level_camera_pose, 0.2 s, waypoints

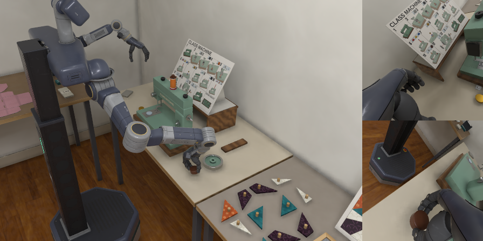R 68 1046 1160, 21 98 -4, -71 18 68, 34, tips 15 22 124, 24 71 125, 6 72 125, -10 42 56, -22 41 51. L -248 827 1891, 3 99 -11, -100 3 -4, 69, tips 15 -5 124, 21 -89 126, 4 -89 126, -13 -89 122, -27 -89 109. Base. Camera 1879, 0 56 83, 100 -1 0
R517761540521598496429518568034t500500500i500500500m500500500r500500500l500500500 L438707723503599489400503496069t500500500i500500500m500500500r500500500l500500500 B500500500

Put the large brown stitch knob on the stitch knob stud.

R515760546541591497422537551020t501519495i499491498m500489497l501499501 Lr500499500l500501500
